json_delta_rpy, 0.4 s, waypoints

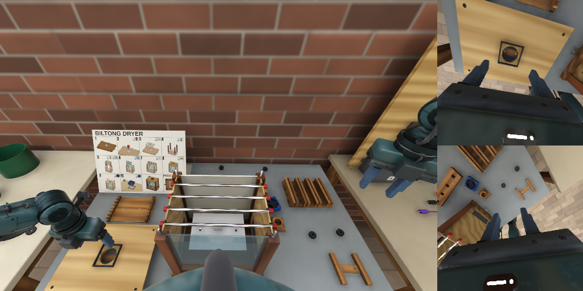R 374 -389 359, 0 0 -100, -48 -88 0, 44. L 330 383 136, 0 0 -100, -2 -100 0, 86. Base. Head 0 40. Camera 114 0 711, 77 0 -64, 0 -100 0

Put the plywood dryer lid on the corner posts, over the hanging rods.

{"right": {"position": {"x": 0.4, "y": 0.3, "z": 0.1}}, "left": {"position": {"x": 0.2, "y": -0.4, "z": -92.8}, "rotation": {"roll": 0.0, "pitch": 0.1, "yaw": 0.0}}, "base": {"forward": -0.2, "left": -0.1, "turn_left": 0.0}, "head": {"pan": 0.1, "tilt": 0.0}}
